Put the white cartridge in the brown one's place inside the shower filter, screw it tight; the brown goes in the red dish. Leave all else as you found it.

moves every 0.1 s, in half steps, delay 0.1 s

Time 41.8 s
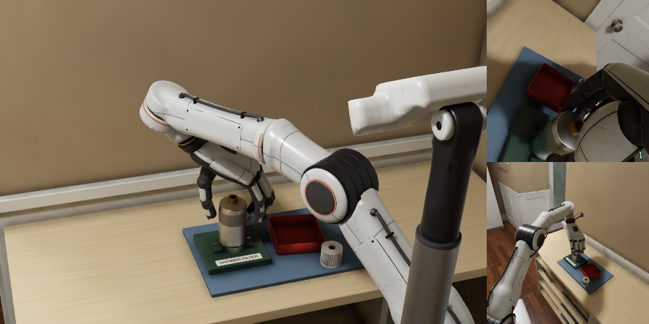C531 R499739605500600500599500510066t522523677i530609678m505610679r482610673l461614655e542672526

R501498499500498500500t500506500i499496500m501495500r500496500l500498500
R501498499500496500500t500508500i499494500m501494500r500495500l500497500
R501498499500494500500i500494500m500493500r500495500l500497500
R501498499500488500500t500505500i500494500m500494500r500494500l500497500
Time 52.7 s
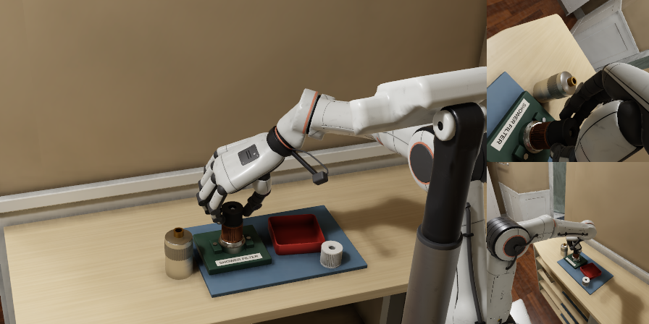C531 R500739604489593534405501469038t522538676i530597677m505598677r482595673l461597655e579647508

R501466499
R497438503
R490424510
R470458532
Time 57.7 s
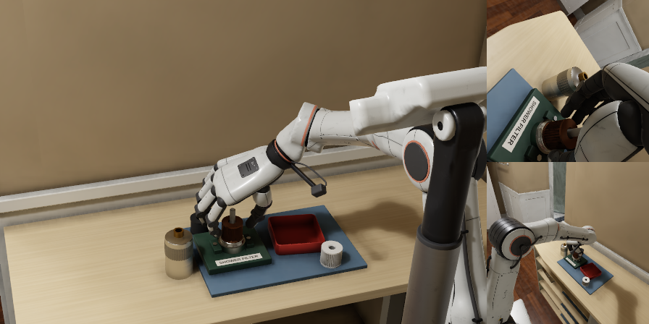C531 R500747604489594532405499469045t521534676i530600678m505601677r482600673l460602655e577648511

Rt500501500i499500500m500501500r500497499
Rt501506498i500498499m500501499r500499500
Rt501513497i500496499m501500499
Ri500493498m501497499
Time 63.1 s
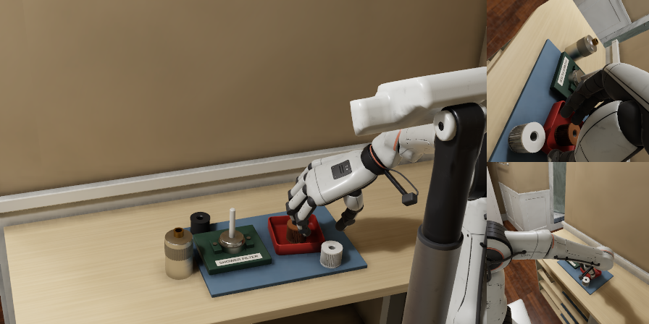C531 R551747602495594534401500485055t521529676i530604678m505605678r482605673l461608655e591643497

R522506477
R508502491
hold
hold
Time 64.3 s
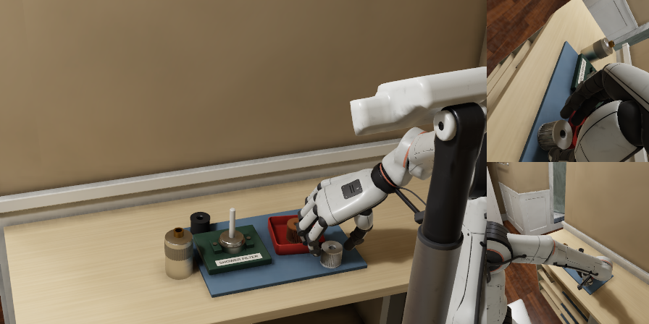C531 R553757599495595531401500483046t522535676i530601678m505603678r483603673l461606655e591643500

R501510499t500496500
Rt500494501i500502500
hold
hold
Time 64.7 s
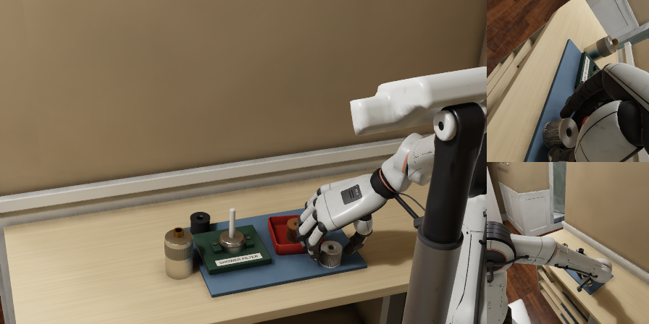C531 R553758599495595532401500483050t521530677i530602678m505602678r483603673l461606655e591643500

Rt500505500i500495500m500495500r500494500l500495500
Rt500506500i500490500m500490500r500490500
Rt500505500i500495500m500495500r500495500l500495500
Rt499500500i500499500m500495500r500496500l500495500
Rt500506499i500498500m500500499r500496500l500493500
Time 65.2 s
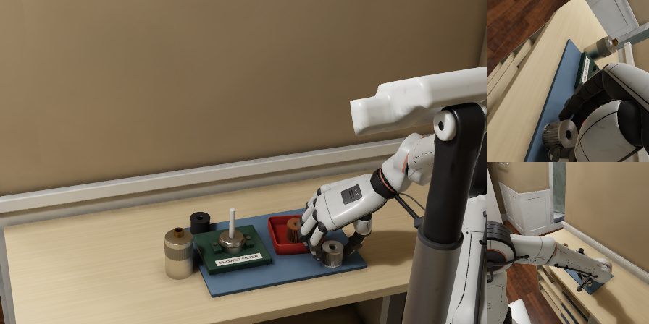C531 R553758599495595532401500483040t521534677i530596678m505595678r483595673l461600655e591643500

Rt501512497i500494499m500498499
Rt501512497
Rt501510498
R501492499t501510498i499493498m501496499r500498500l500498500
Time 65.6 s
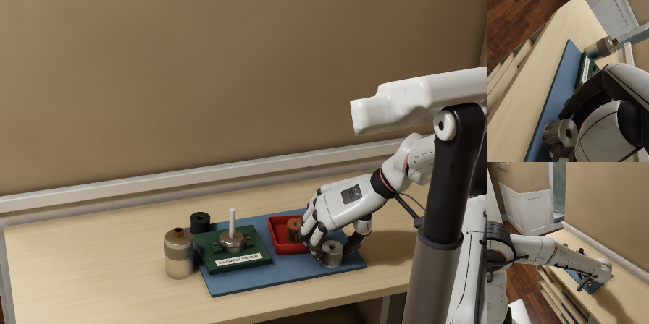C531 R553758599495595532401500483038t522537676i530596678m505596678r483591673l461594655e591643500

R501482499
R497460500
R489436500
R475422501t501512498i500492498m500496499
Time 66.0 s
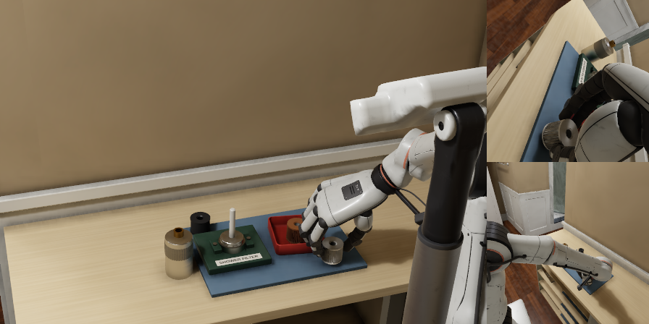C531 R553752599495595532401500483038t522537676i530596678m506595678r483590673l461592655e591643497

R455420504500498500500t501513497
R437430507500496500500t501515497i499491498m500495499
R420444507499492501500
R412458506499490501500t501515497
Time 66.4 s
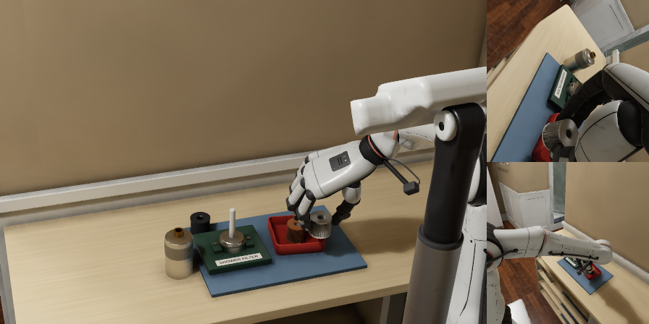C531 R542736600494595532402501481037t522537676i530596678m506595678r483589673l461592655e589642495

R407464509500492500500i500490498m500495498
R407466509501492501500
R408468508500492503500
R410468509500492503500
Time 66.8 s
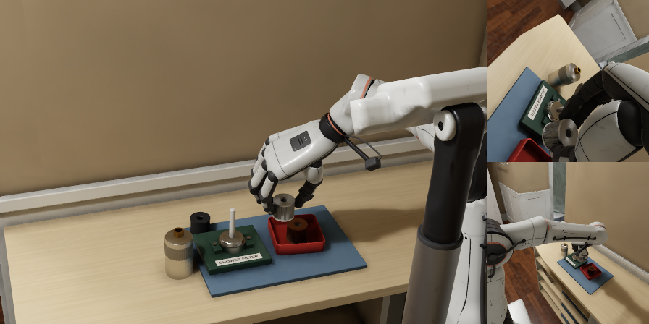C531 R521729602493595530403501474037t522537676i530595678m505595678r483589673l461592655e585644501

R408468508502492504500
R420484507502492504500
R444508505
R470520502
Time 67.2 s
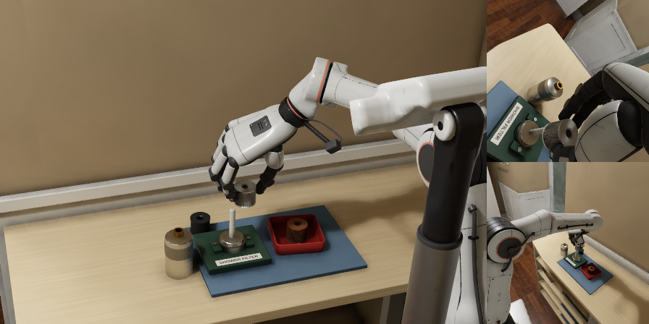C531 R502725604491595529405501469037t522537676i530595678m505595678r483589673l461592655e579646507

hold
hold
hold
hold
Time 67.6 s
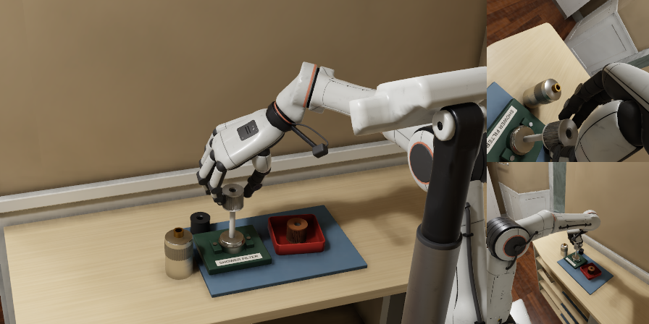C531 R500727604490595530405500469037t522537676i530595678m505595678r483589673l461592655e579647508

R501500499
R501500499
R503506497499498501500
R504514498
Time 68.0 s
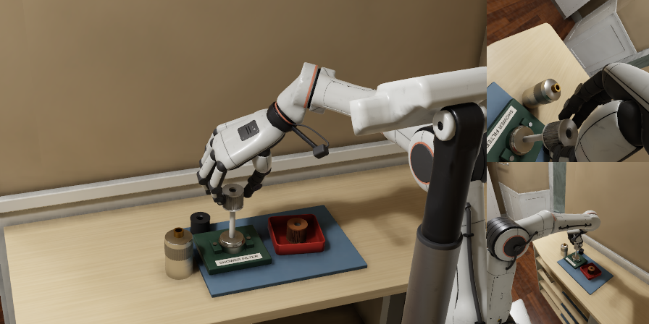C531 R500727604490595530405500469037t522537676i530595678m505595678r483589673l461592655e579647508

R504520498499500501500
R501522499
R501536499
R503552497500500500500
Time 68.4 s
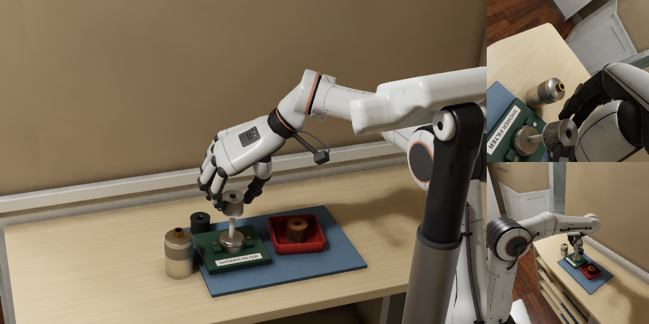C531 R500732604489595529405499469037t522537676i530595678m505595678r483589673l461592655e578647510

R503562497
R501556499
R503544497
R503526497
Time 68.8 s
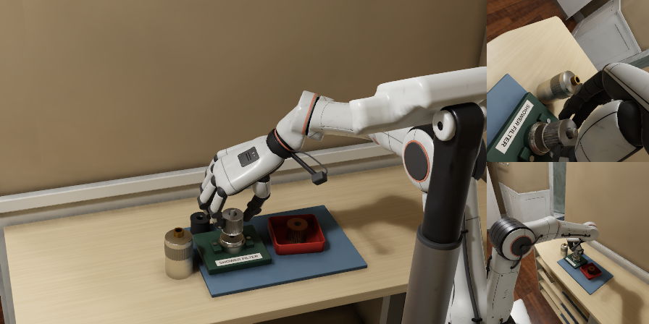C531 R500745604489595529405499469037t522537676i530595678m505595678r483589673l461592655e577649513

hold
R503502500
hold
hold
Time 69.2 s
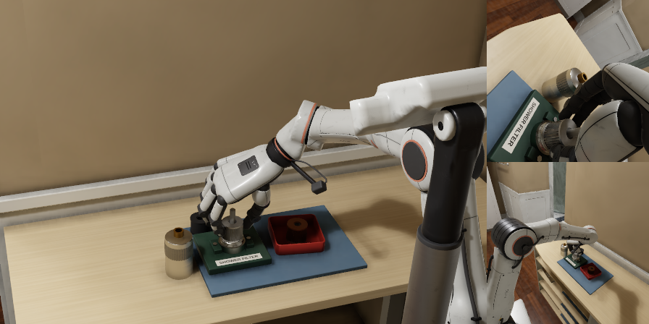C531 R500747604489595529405498469037t522537676i530595678m505595678r483589673l461592655e577649513

Rt501511498i499493498m500496499
R503502500500498500500t500504499i500497499m500499499
Rt500499500i500501500m500501500r500501500l500501500
R503498500500502500500t500499500i500501500m500501500r500502500l500502500
R501484499t500498500i500502500m500502500r500503500l500503500
R497466503t500498500i500502500m500502500r500503500l500503500
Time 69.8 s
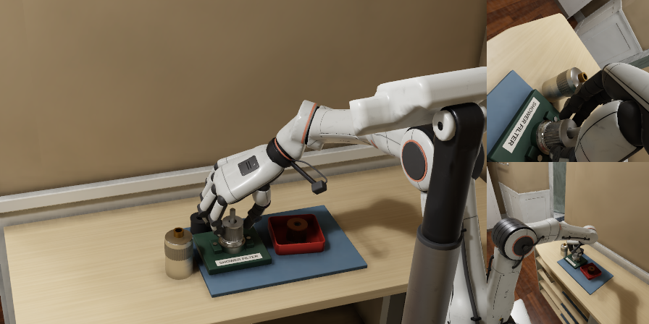C531 R500746604489595529405499469041t521535676i530598678m505597678r483591673l461594655e577649513

R485450516t500495500i500506500m500506500r500507500l500507500
R471450531503498500500t500490500i500510500m500510500r500513500l500516500
R455478548506498500500r500514500
R446512559507498501500t500495500r500510500
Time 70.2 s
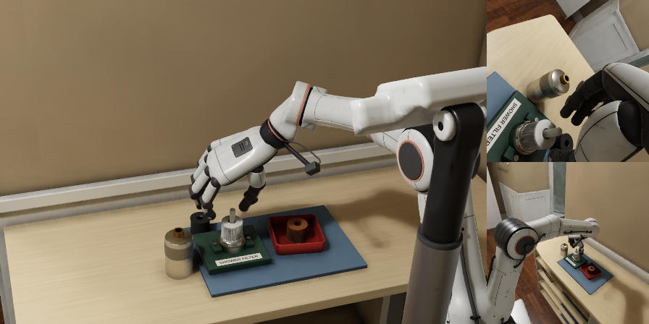C531 R494738611489595530405499468060t521526676i530607678m505607678r483605673l461609655e574651517

R443534562507498501500
R447538557509498503500l500501500
R465540538
R481540521m501500500
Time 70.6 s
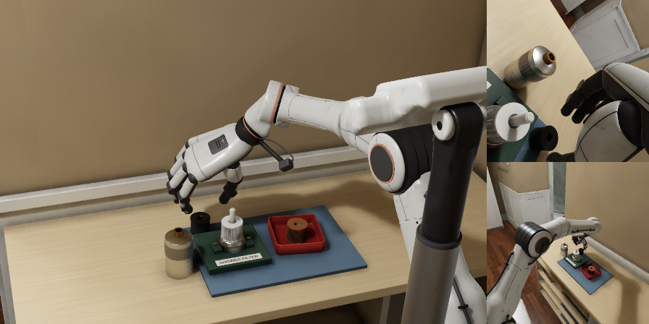C531 R483746623489594533406501467062t521525676i530608678m505608678r482609673l461612655e567660528

R493526507
hold
hold
hold
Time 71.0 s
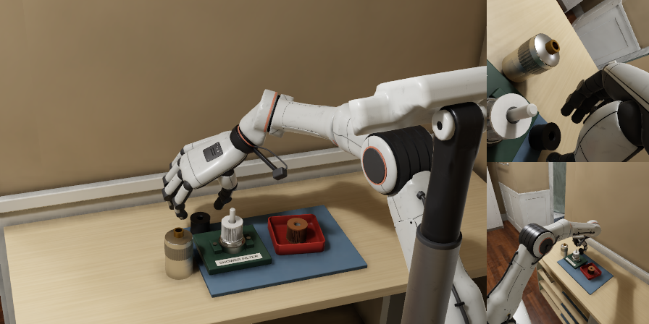C531 R482749624488593534406500467062t521525676i530608678m506608678r482609673l461612655e566661530

R503510500
R503524503
R504536501500502500500
R503540500
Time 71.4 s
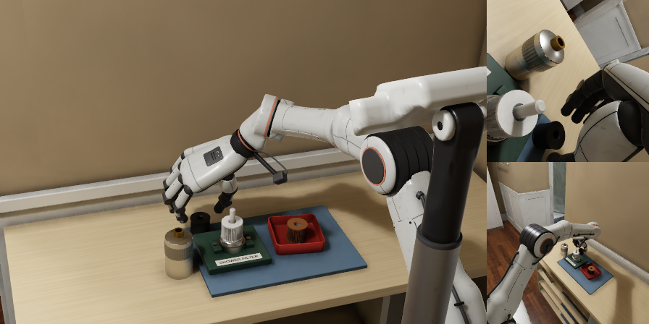C531 R482754625488593534405500467062t521525676i530608678m506608678r482609673l461612655e565662531

R503534497
R501524499
R501510499
hold
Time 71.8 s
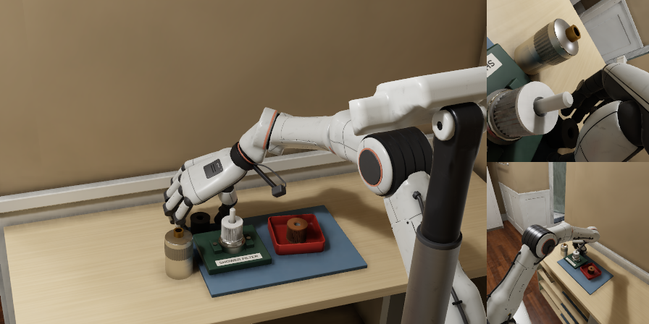C531 R482760625488593534405500468062t521525676i530608678m506608678r482609673l461612655e564663532

hold
Rt500503500i499497500m500498500r500497500l500497500
Rt500508500i499491500m500492500r500491500l500491500
Rt500512500i500487500m500488500r500488500l500488500
Rt500511500i500488500m500488500r500488500l500488500
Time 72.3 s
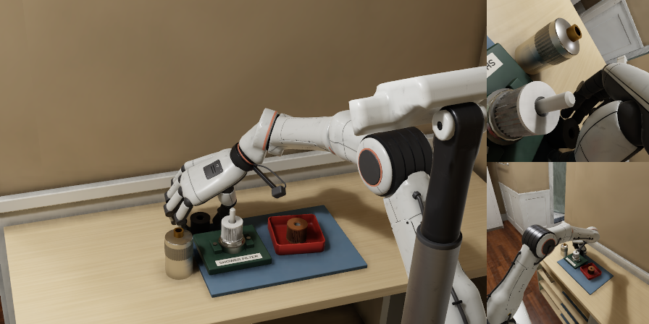C531 R482760625488593535405500468046t521532677i530599678m506600678r483600673l461603655e564663532

Rt500509500i500494500m500495500r500495500l500495500
Rt500499500i500498499m499500500r500495500l500496500
Rt501505498i500495498m500500499r500496500l500496500
Rt501512497i500492498m500497499
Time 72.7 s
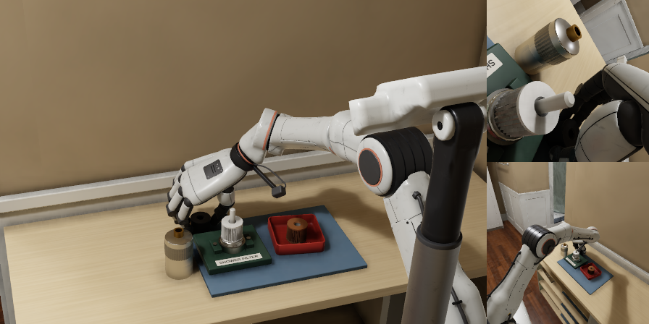C531 R482760625488593535405500468040t521535676i530595678m506596678r483591673l460594655e564663532

Rt502517496i500491498m500496499
R503484497t502515497
R503468497t502515497i499489498m500495499r500498500l500499500
R503440500
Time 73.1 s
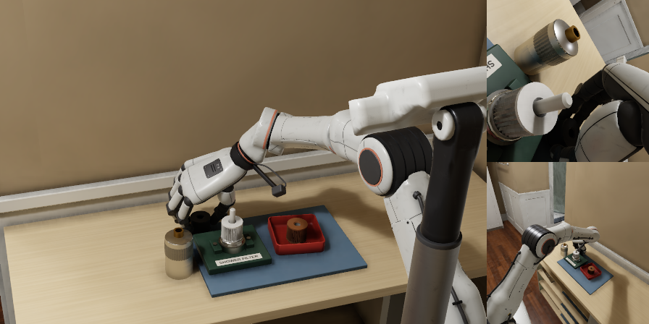C531 R482756624488593535405500468038t521536676i530595678m505595678r483590673l460593655e565662531

R504416498
R511402491
R520400478
R537414460
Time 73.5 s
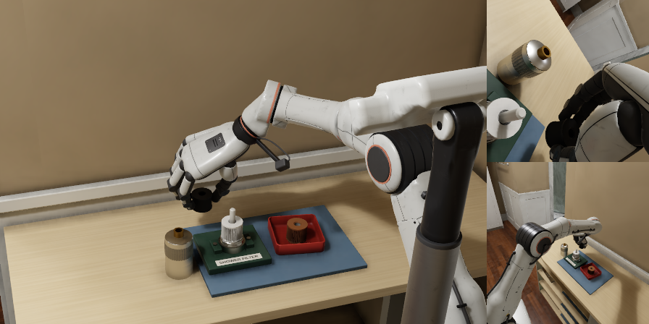C531 R484738622488593535405500468038t521536676i530595679m505595678r483589673l460592655e568657526

R552430444
R563446433
R564462431499502499500
R552492444
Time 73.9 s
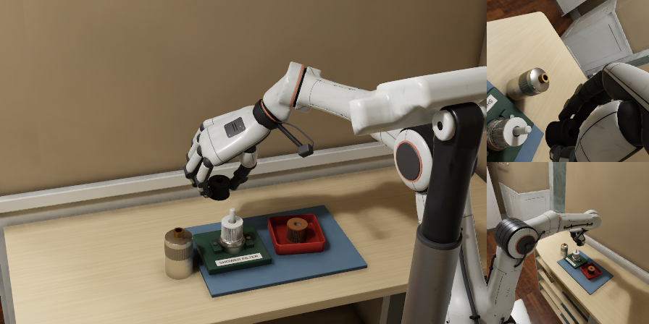C531 R496726609488593536405500468038t521536676i530595679m505595678r483589673l460592655e577647510

R535516462
R521518481
hold
hold
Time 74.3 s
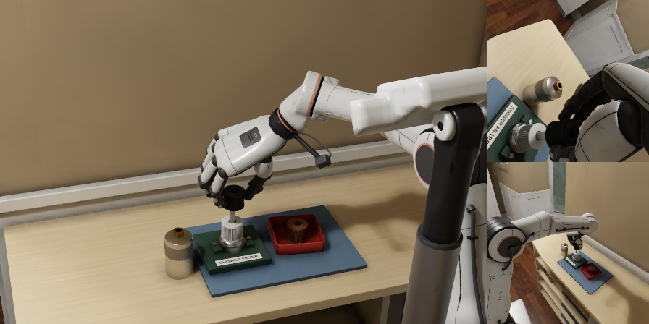C531 R500729604488593535405500468038t521536676i530595679m505595678r483589673l460592655e580646505

hold
hold
R503504497497500503500
R503510497496500504500
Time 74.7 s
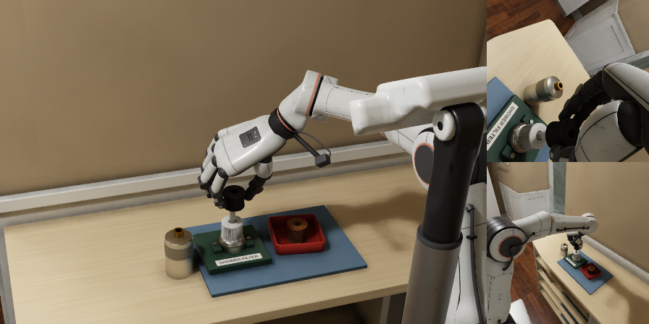C531 R500729604488593534405499468038t521536676i530595679m505595678r483589673l460592655e580646506

R501516499
R501518499
R501526499
R503532497
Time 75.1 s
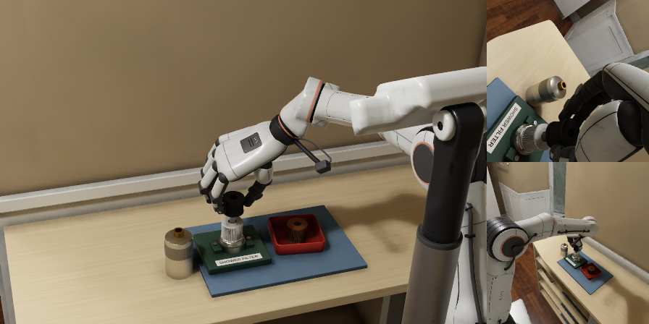C531 R500735604487594533405498468038t521536676i530595679m505595678r483589673l460592655e579646507

R503530497
R503522497
R503510497
hold
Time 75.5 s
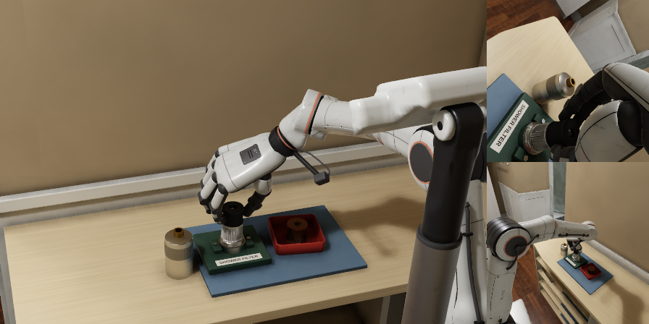C531 R500739604487594533405498468038t521536676i530595679m505595678r483589673l460592655e579647509

hold
Rt502511498i499492498m500496499
R503498497500498500500t501504499i500497499m500499499
Rt500499500i500501500m500501500r500501500l500501500
R501496499500502500500t500499500i500501500m500501500r500502500l500502500
R501478499t500498500i500502500m500502500r500503500l500503500
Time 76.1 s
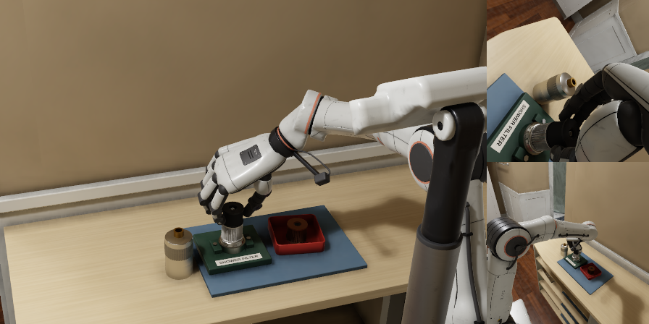C531 R500739604487594533405498468040t520535676i530597679m505596678r483589673l460593655e579647509

R497456497500500500500t500498500i500502500m500503500r500503500l500503500
R481438491496496499500t500495500i500507500m500506500r500507500l500507500
R464440483491494495500t501490500i500511500m500510500r500517500l500516500
R448458479484488491500t501486500i500514499m501514500r500518500l501517500
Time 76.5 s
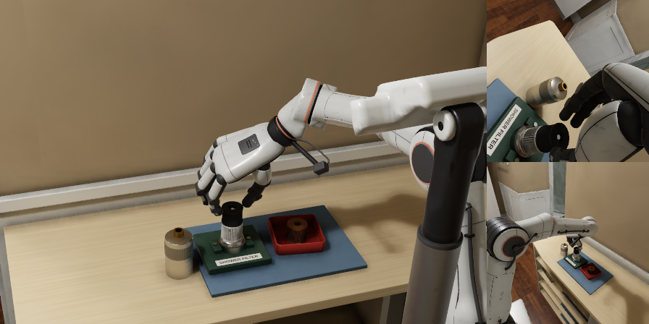C531 R496728602488595530406499466054t520529676i530604679m505604678r483600673l460603655e578647508

R440478477476482488500t501490500r500515500l501512500
R430494476473480485500l500507500
R428502474474482487500l500504500
R434514474476482488500
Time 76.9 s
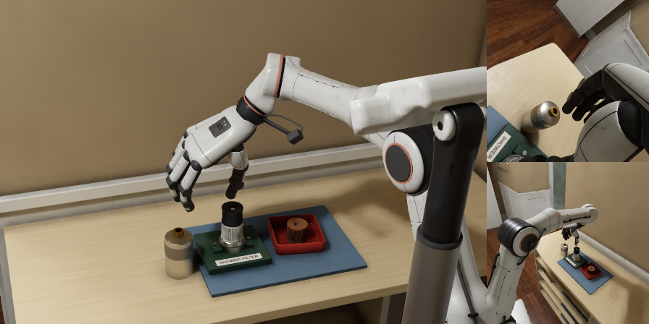C531 R483726597494599513411501455074t521519676i530614678m506614678r482614673l461616655e566656522

R445526479478486491500
R463542484487492496500
R478550488
R493534493499500501500
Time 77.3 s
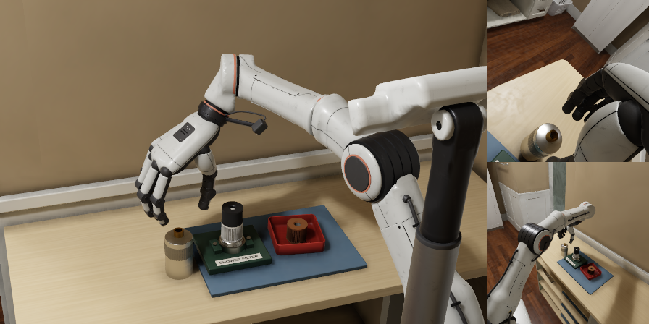C531 R473733592500600500415500447074t521519676i530614678m506614678r482615673l461618655e557665530

R500510497
hold
hold
hold
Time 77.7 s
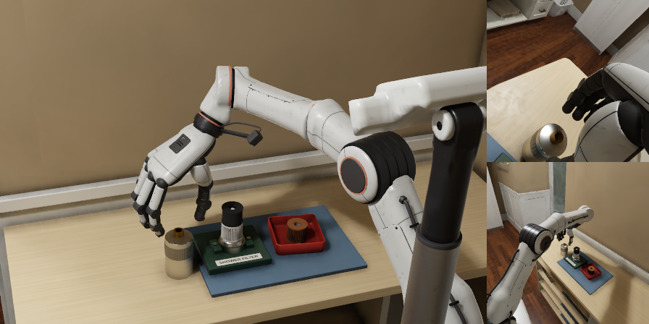C531 R472736592500600500415500447074t521519676i530614678m506614678r482615673l461618655e557665530

R503516497
R503534497
R503554497501500499500
R503558497
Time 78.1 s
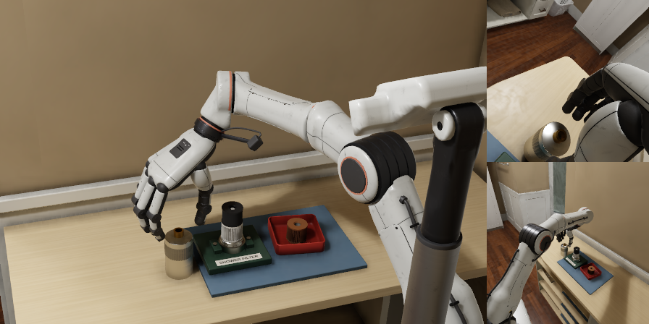C531 R472741592500600500415500447074t521519676i530614678m506614678r482615673l461618655e557666530

R503550497
R504532498
R503512500
hold
